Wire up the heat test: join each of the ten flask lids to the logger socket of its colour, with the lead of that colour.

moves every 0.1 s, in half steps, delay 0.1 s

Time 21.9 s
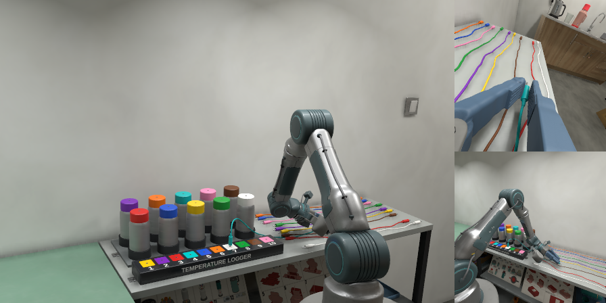C513 R606660662585542532537494407011e566558590

R445388453491516522500
R443388453490518523500
R441388452490518526500
R437390453491518527500
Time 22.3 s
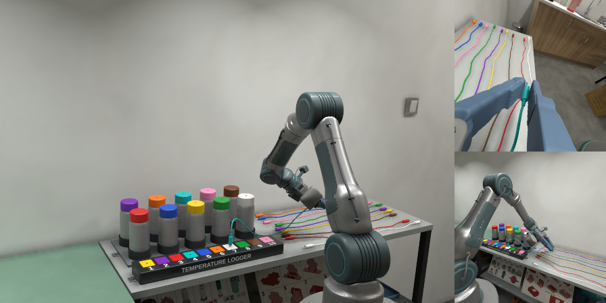C513 R594638653580556520528493404011e567543573

R434390453491518527500
R431392454493520529500
R426394457491520530500
R422398458493520531500
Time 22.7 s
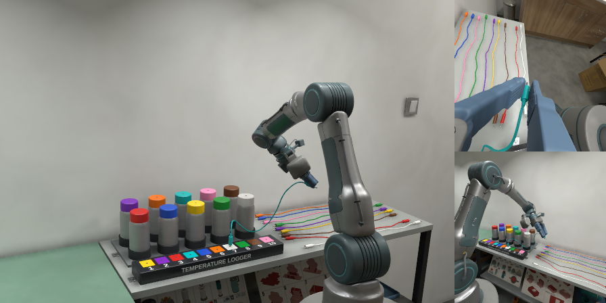C513 R580616644569572507517493402011e569536559

R416402461494520533500
R409408466496518534500
R401414469497518536500
R393426475499518537500
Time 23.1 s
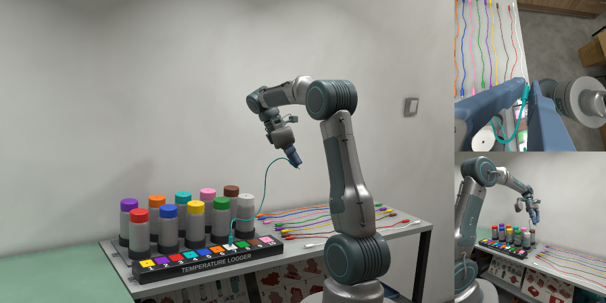C513 R563597637551586496506492401011e570534554

R384436481500518538500
R378450489500516538500
R372462495500516538500
R368478502503516538500
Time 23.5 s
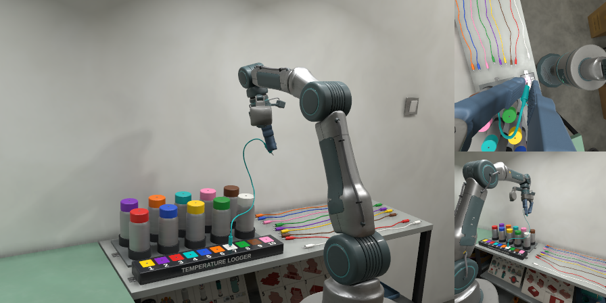C513 R539585634526596492497493400011e567535555

R367492509503514538500
R368508515506514538500
R368522520507514536500
R371536523507514534500
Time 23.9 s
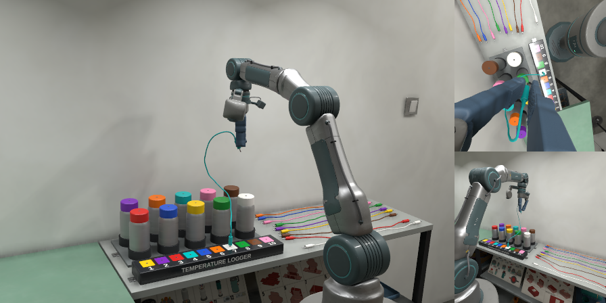C513 R512585636501600494488494401011e561539561

R375546527509512532500
R382560528510512531500
R388570528510514531500
R398582529510512528500
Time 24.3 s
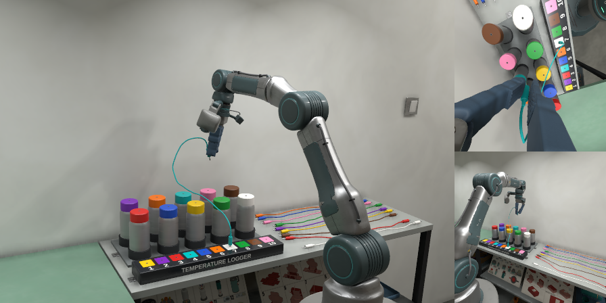C513 R487596642480598500480496402011e555542564

R409590528508512524500
R427592523508510518500
R447586517506508514500
R469572510505504510500
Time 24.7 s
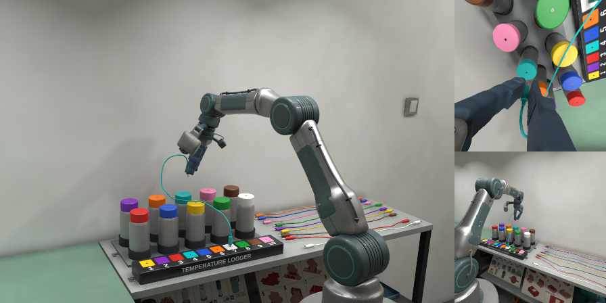C513 R469614648467594507473498404011e549546567

R485554505
R496530502
hold
hold
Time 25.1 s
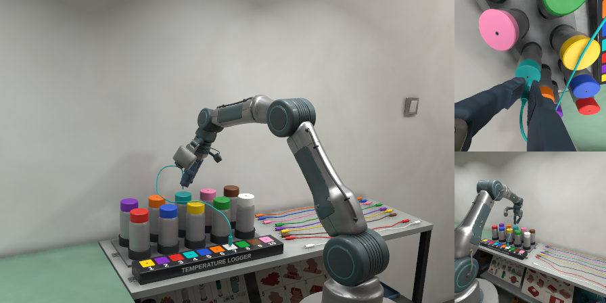C513 R466624649464593509472498404011e547548569

hold
hold
R500508500
R500518500
R500520500
